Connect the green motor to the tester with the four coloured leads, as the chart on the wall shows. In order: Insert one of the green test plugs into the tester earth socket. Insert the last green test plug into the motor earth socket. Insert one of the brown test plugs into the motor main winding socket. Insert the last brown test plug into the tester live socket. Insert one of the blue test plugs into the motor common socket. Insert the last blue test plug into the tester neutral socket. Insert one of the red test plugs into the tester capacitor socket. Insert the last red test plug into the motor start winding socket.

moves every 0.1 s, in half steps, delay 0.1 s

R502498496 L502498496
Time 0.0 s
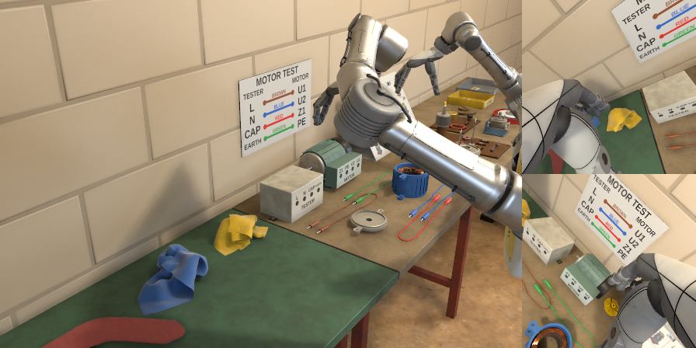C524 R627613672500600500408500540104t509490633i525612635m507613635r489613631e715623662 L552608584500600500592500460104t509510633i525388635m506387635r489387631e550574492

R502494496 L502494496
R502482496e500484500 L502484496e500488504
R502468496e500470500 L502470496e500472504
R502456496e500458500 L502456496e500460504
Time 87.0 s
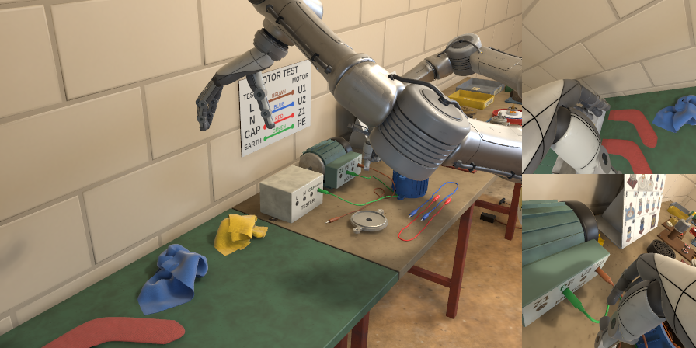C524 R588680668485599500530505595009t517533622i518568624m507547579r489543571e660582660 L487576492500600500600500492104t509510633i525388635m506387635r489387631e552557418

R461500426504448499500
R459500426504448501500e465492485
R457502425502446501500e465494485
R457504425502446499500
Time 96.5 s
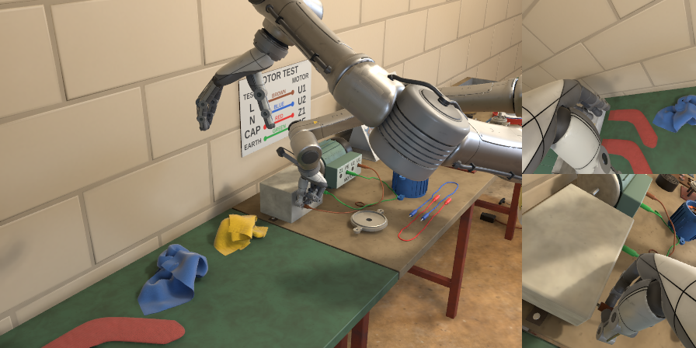C524 R530689618471595491564526572000t518542622i519562623m507548568r489546560e608607617 L487576492500600500600500492104t509510633i525388635m506387635r489387631e552557418

R493496508t504532481
R493496510t504532481
R490498512t504532481
R491498510t504532481
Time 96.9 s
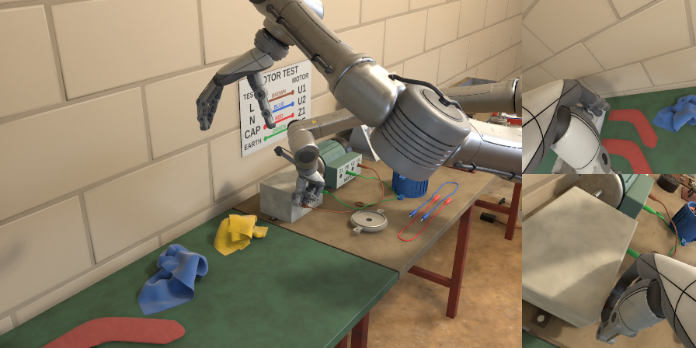C524 R528689619471595491564526572000t518542622i519562623m507548568r489546560e607607616 L488576492500600500600500492104t509510633i525388635m506387635r489387631e552557418

Rt504532481
Rt504532481
R498498506t504532481
R501498502t504532481
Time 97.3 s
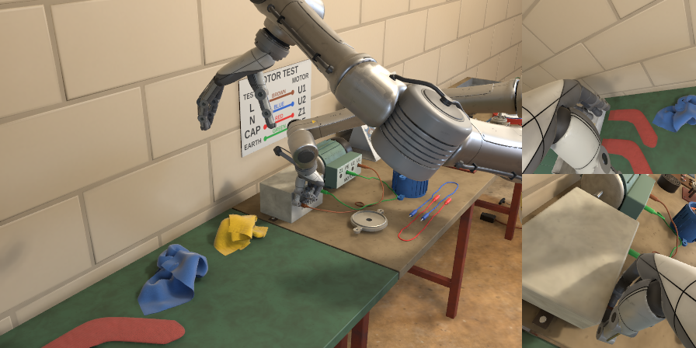C524 R528689619471595491564526572000t518542622i519562623m507548568r489546560e607607615 L488576492500600500600500492104t509510633i525388635m506387635r489387631e552557419

R504498501t504532481
R505498497t504532481
R505498497t504532481
Rt504532481
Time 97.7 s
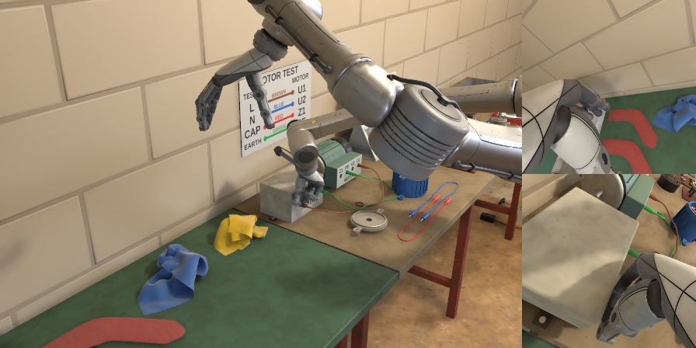C524 R528689619471595491564526572000t518542622i519562623m507548568r489546560e607607616 L487576492500600500600500492104t509510633i525388635m506387635r489387631e552557419

Rt504532481
Rt504532481
Rt503525487i505475485
Rt501509497i502491496
Rt500499500i500500501
Ri500500499
Ri500500499
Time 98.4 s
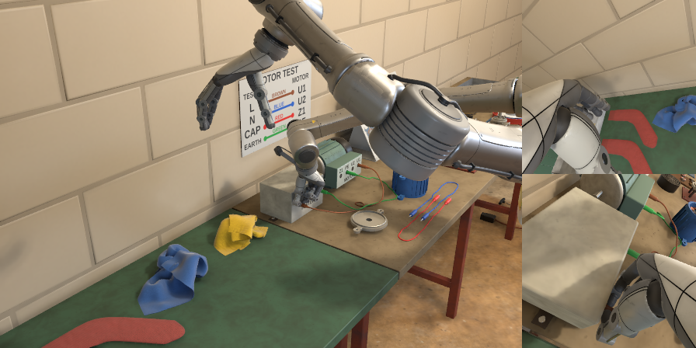C524 R528689619471595491564526572000t518541622i519564624m507548568r489546560e607607616 L487576492500600500600500492104t509510633i525388635m506387635r489387631e552557418

Rt500500499i500500499
Rt500497500i500502500
Rt499492500i499505500m500499504r500499503
Ri499505500m500498507r500498506
Rm500498508r500497507
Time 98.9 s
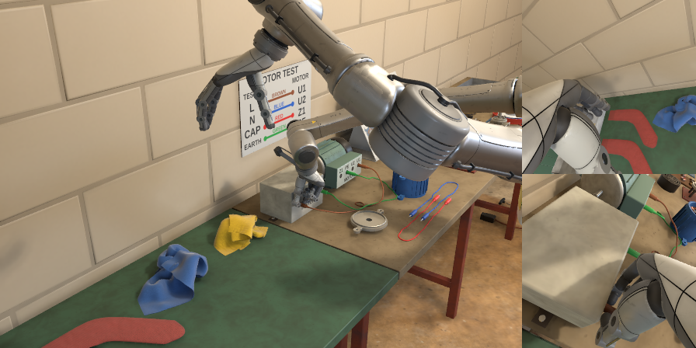C524 R528689618471595491564526573006t517536622i519568623m507547570r489545562e607607616 L487576492500600500600500492104t509510633i525388635m506387635r489387631e552557418

R506494502i499500500m500500507r500499506
R506482500m499501505r500500505
R512468495
R529458479i500499500r500500502
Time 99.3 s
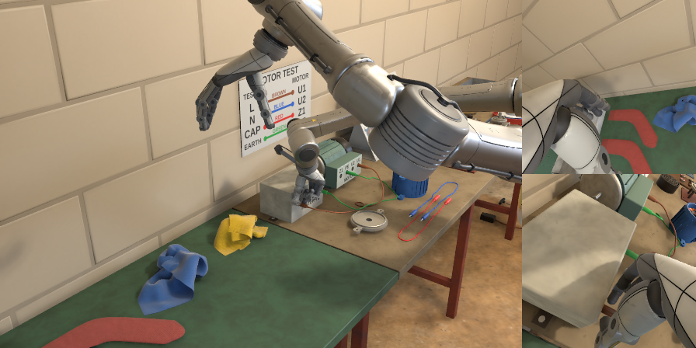C524 R529687618471595491564526573009t517533622i518570623m507547579r489544570e608606617 L487576492500600500600500492104t509510633i525388635m506387635r489387631e552557418

R550456471500496500500m500500501
R573470480502482499500
R593486496507466498500
R602496513509456498500
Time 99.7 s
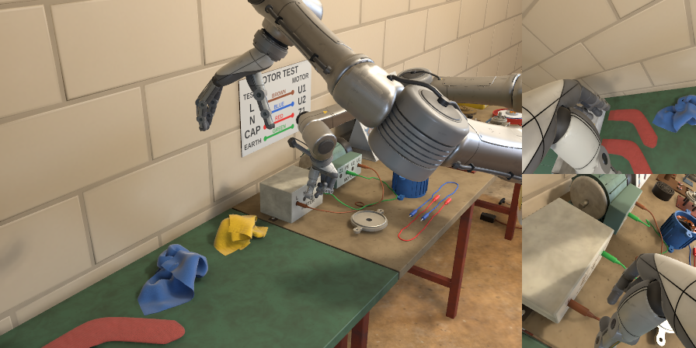C524 R540680614472595491557525578009t517533622i518570623m507547580r489544571e613599627 L487576492500600500600500492104t509510633i525388635m506387635r489387631e552557418

R601500523509450496500
R601502525509448496500
R599502525509450496500
R599500525509450496500
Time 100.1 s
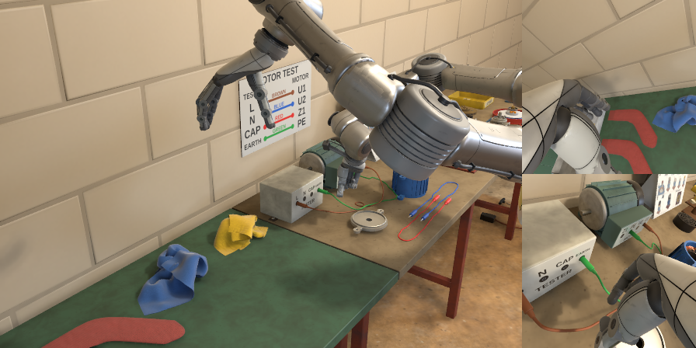C524 R561680618476596488525518595009t517533622i518570623m507547580r489544571e628592643 L487576492500600500600500492104t509510633i525388635m506387635r489387631e552557418

R598500527509450496500
R598502527509450496500
R599502525509450496500
R599502525509450496500
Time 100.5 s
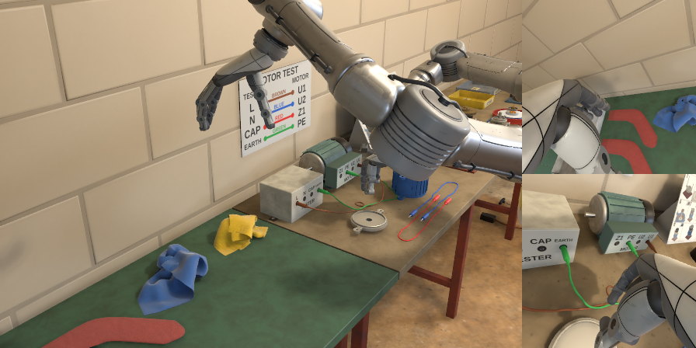C524 R582680624482598488488510599009t517533622i518569623m507547580r489544571e646586654 L487576492500600500600500492104t509510633i525388635m506387635r489387631e552557418

R597502524509450498500
R597504524509450498500
R599506525509450498500
R599516525509452498500e604480514
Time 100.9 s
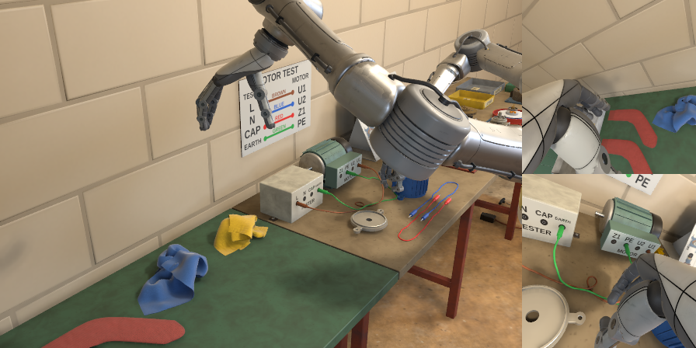C524 R602681629488599489453504588009t517533622i518569623m507547580r489544571e667580661 L487576492500600500600500492104t509510633i525388635m506387635r489387631e552557418

R595528526506456500500e602484509
R585540523504462499500
R572546519502468499500
R552540513500478500500
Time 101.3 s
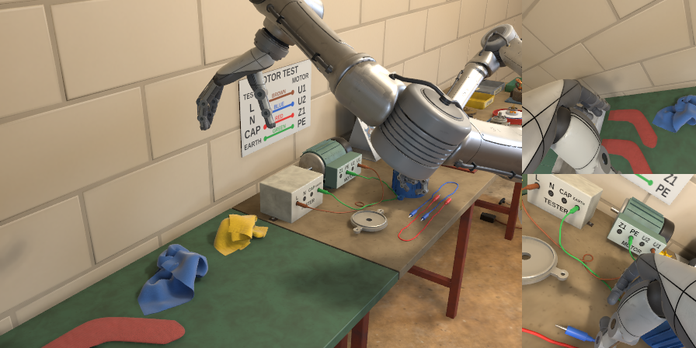C524 R622688634492599491428500569009t517533622i518569623m507547580r489544571e689577664 L488576492500600500600500492104t509510633i525388635m506387635r489387631e552557418

R533528508500488500500e535518500
R518514503e516512501
hold
R500498500
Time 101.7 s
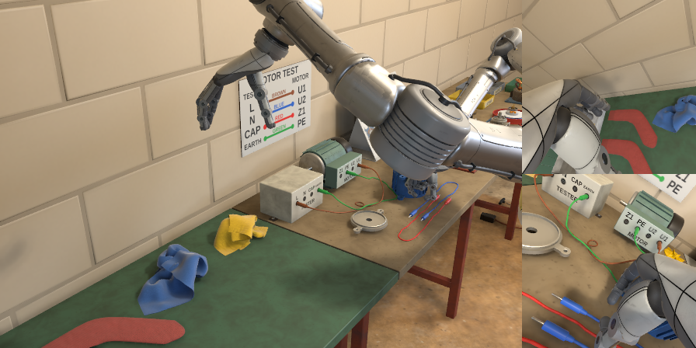C524 R628693636493599490422500563009t517533622i518569623m507547580r489544571e697580664 L487576493500600500600500492104t509510633i525388635m506387635r489387631e552557419

hold
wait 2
R501498498
R499498496
hold
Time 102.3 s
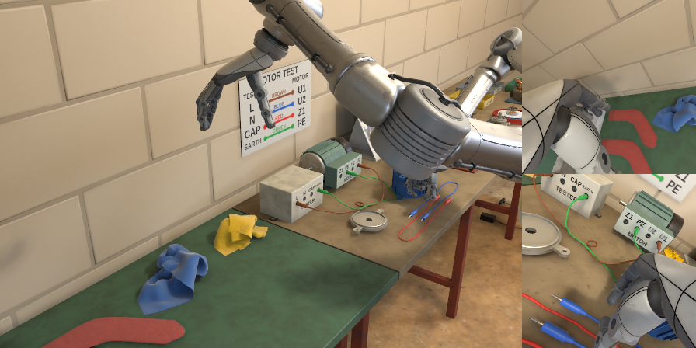C524 R627693636493599490422500563009t517533622i518569623m507547580r489544571e697580664 L487576492500600500600500492104t509510633i525388635m506387635r489387631e552557418

hold
hold
R495506488
R484514477e474528505
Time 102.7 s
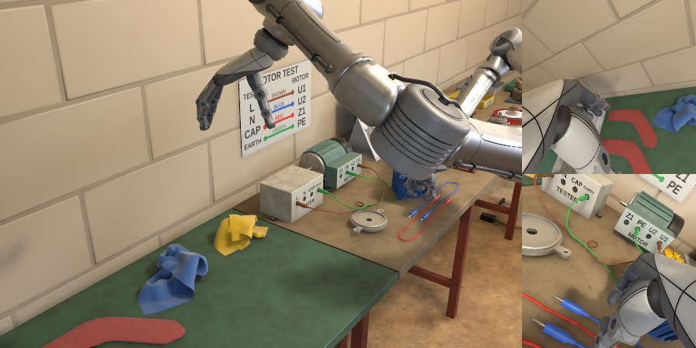C524 R627693635493599490422500563009t517533622i518569623m507547580r489544571e697580664 L487576492500600500600500492104t509510633i525388635m506387635r489387631e552557418

R473524463e461548505
R469532457e459564505
R476532468e477562500
R487526486e502550501
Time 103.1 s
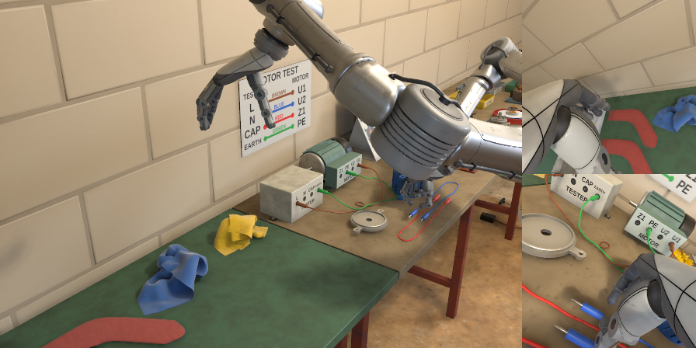C524 R622698629493599490422500563009t517533622i518569623m507547580r489544571e690589665 L487576492500600500600500492104t509510633i525388635m506387635r489387631e552557419

R491514504e508528500
R490506512e498508499
R488504511
R490508507t500500501
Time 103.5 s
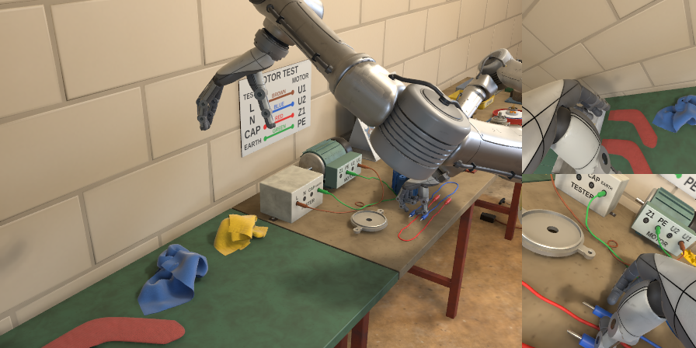C524 R619702628493599490422501563009t517533622i518569623m507547580r489544571e690596664 L488576492500600500600500492104t509510633i525388635m506387635r489387631e552557418

R494506505
hold
hold
R504502499t500502500i500499501
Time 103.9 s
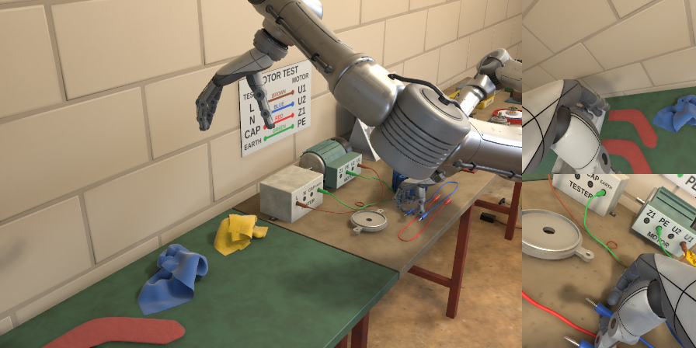C524 R617703629493599490422501563009t517533622i518568623m507547580r489544571e689596664 L487576492500600500600500492104t509510633i525388635m506387635r489387631e552557418

Rt501505500i500496501
hold
Rt501505500i501495500
Rt501505500i501495500
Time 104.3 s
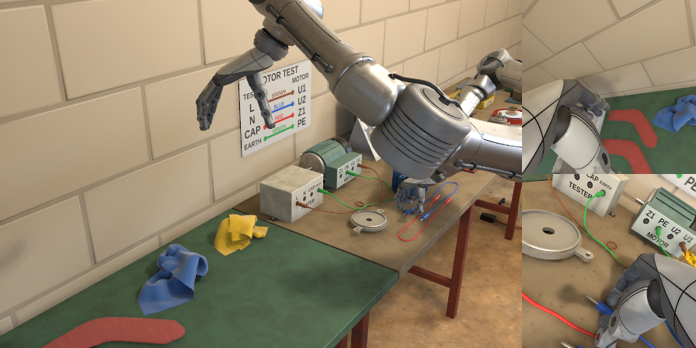C524 R617703630492599491422500563004t517537622i518566624m507547580r489544571e689596664 L487576492500600500600500492104t509510633i525388635m506387635r489387631e552556418

Rt501505500
Rt501507498i501495498
Rt502519491i503482490m500500497r500500497
Rt504530483i506472480
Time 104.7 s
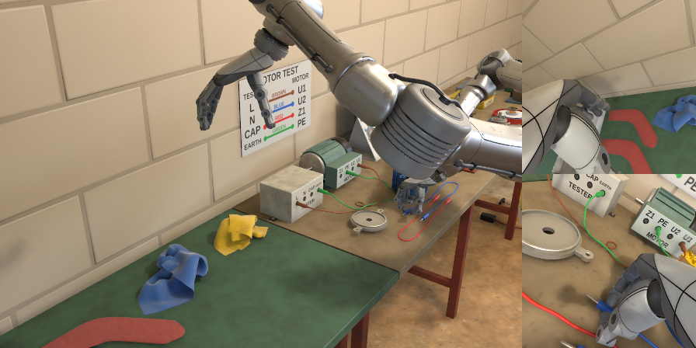C524 R617703630492599491422500563000t518540623i519564624m507547580r489544571e689596664 L488576492500600500600500492104t509510633i525388635m506387635r489387631e552556418

Rt504532481i505470478m500500496r500500497
Rt504532482m500500497r500500497
Rt504532482i506471480m500500497r500500497
Rt504532482m500500497r500500497
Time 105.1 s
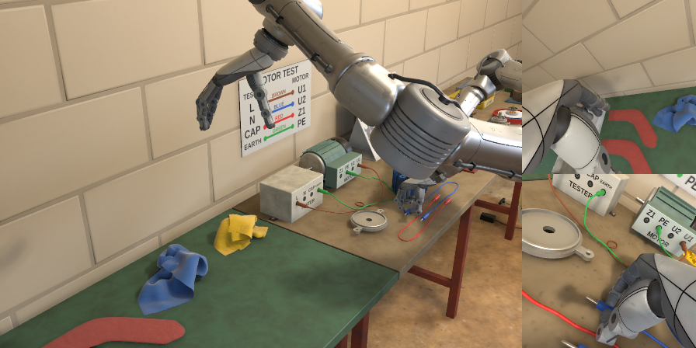C524 R617703629493599490422500563000t518542621i520562622m507547575r489544567e689596664 L487576492500600500600500492104t509510633i525388635m506387635r489387631e552557418

Rt504532483m500500497r500501497
Rt504532483m500500497r500501497
R502498501t504532482m500500497r500501497
R502486501t504532482m500501497
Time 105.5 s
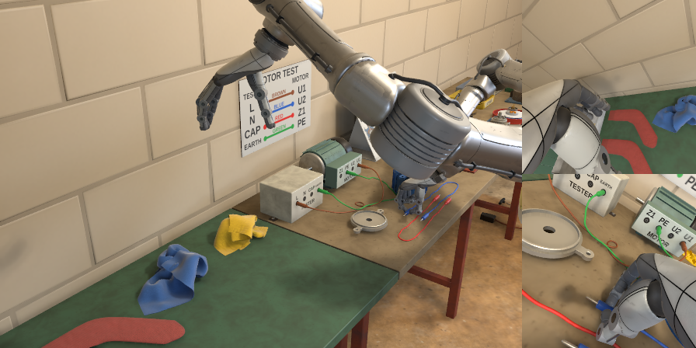C524 R617703629493599490422500563000t518542621i519562622m507547571r489545563e689596664 L487576492500600500600500492104t509510633i525388635m506387635r489387631e552556418

R502470501499502502500t504532482r500501498
R499446502499506502500t504532482m500501498
R498426506500512500500t504531482m500501499r500501499
R491420518500526500500t504531482
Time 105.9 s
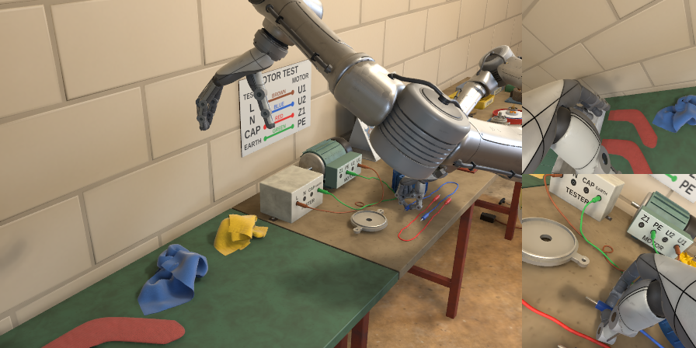C524 R617697630492599490424500565000t518542622i519562622m507548568r489546560e691592665 L487576492500600500600500492104t509510633i525388635m506387635r489387631e552557418

R484432533500540500500t504531482
R477460543501550498500t504531482e469488499
R473484548501554498500t504531482e452502501
R472496552500556500500t504531482 Le497500503
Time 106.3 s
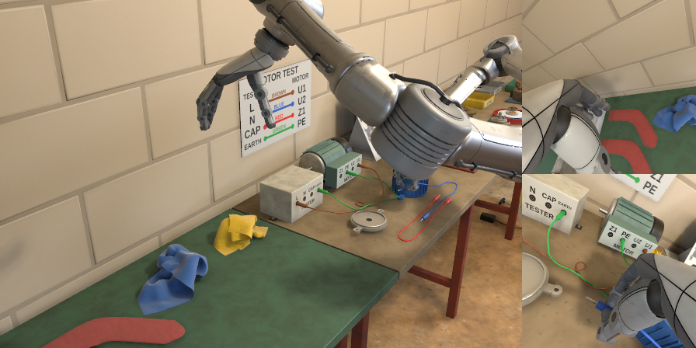C524 R614684636489599493443500582000t518542622i519562622m507549568r489546560e690585664 L488576492500600500600500492104t509510633i525388635m506387635r489387631e552557419

R474500553500556500500t504531482
R477504551500556500500t504531481
R474500553500556500500t504531481
R476502553498554499500t504531481
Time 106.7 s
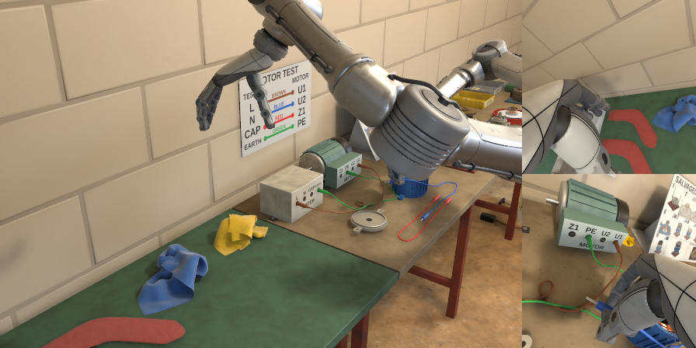C524 R607683648487599497481501598000t518542622i519562622m507549568r489546560e682589664 L487576492500600500600500492104t509510633i525388635m506387635r489387631e552557418

R475500555498554499500t504531481
R475500557499554502500t504532481e456516493
R475500557499554502500t504532481e453518490
R477500558498554501500t504531481e457516491
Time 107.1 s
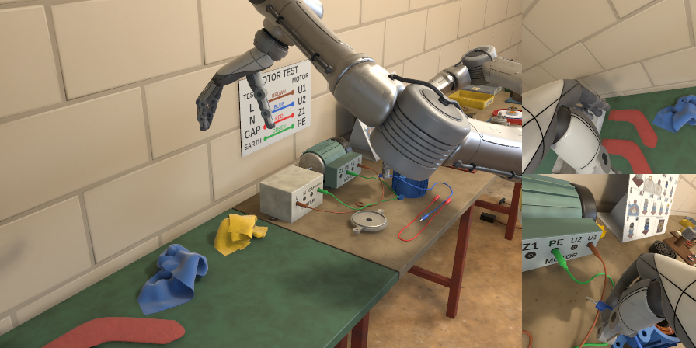C524 R602684659487599500522503598000t518542622i519562622m507549568r489546560e673592663 L487576492500600500600500492104t509510633i525388635m506387635r489387631e552557418

R477504556498554501500t504531481e455524489
R470514554495546503500t504531481
R464526552494536507500t504531481
R467524540496522507500t504531481
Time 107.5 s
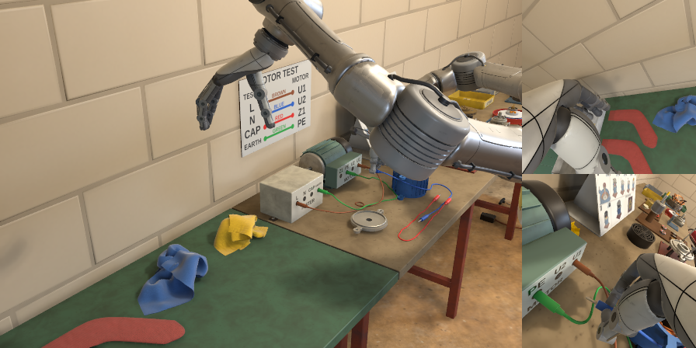C524 R596685672486599502557506582000t518542622i519562622m507549568r489546560e665597661 L487576492500600500600500492104t509510633i525388635m506387635r489387631e552557418

R473512528t504531481
R485504514t504531481
Rt504531481
Rt504531481
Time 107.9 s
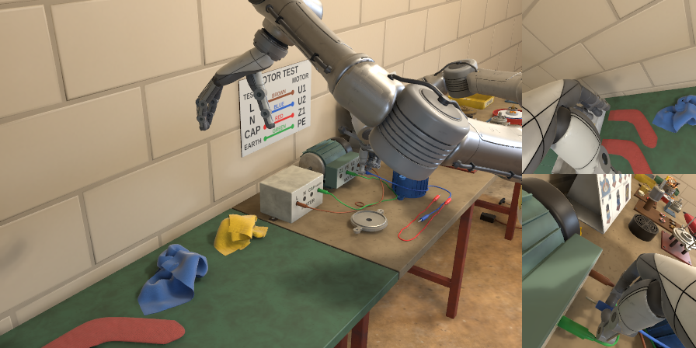C524 R589689678484599501564509576000t518542622i519562622m507549568r489546560e660601659 L487576492500600500600500492104t509510633i525388635m506387635r489387631e552557418

R504498501499500502500t504531481
R502498501t504531481
Rt504531481
Rt504531481
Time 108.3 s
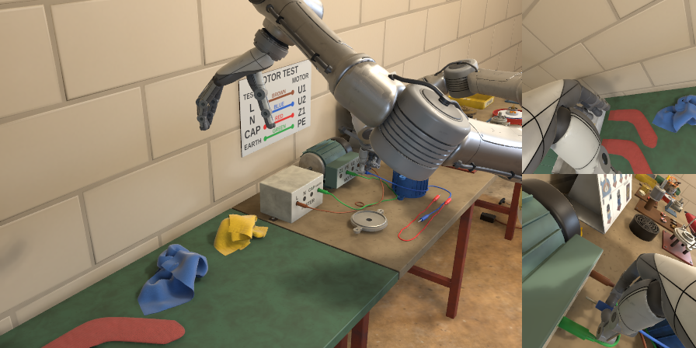C524 R589689678483599501564510576000t518542622i519562622m507549568r489546560e660601659 L487576492500600500600500492104t509510633i525388635m506387635r489387631e552557418

R499498502t504531481
R496498505501502498500t504531481
R494498507t504531481
R492498506t504531481
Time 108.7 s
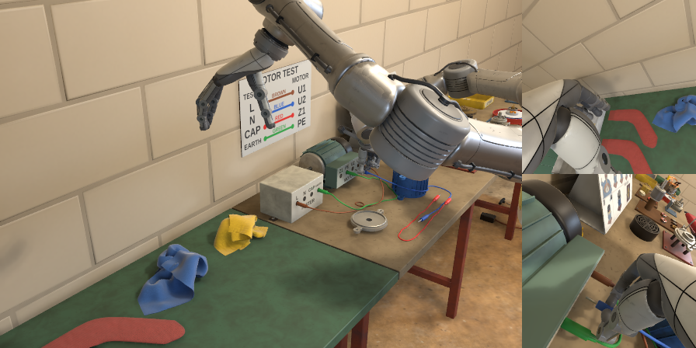C524 R589689679484599501565509576000t518542622i519562622m507549568r489546560e659601659 L487576492500600500600500492104t509510633i525388635m506387635r489387631e552557418

R492498506t504531481
R494498507t504531481
R494498507t504531481
R494498507t504531481
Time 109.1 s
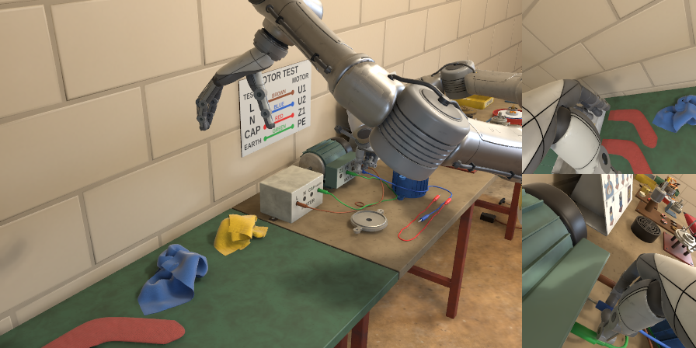C524 R587689680484599501565509575000t518542622i519562622m507549568r489546560e657602658 L487576492500600500600500492104t509510633i525388635m506387635r489387631e552557418

Rt504531481
Rt504531481
Rt503531481
Rt503531481
Rt503531481
R496500505t503531481
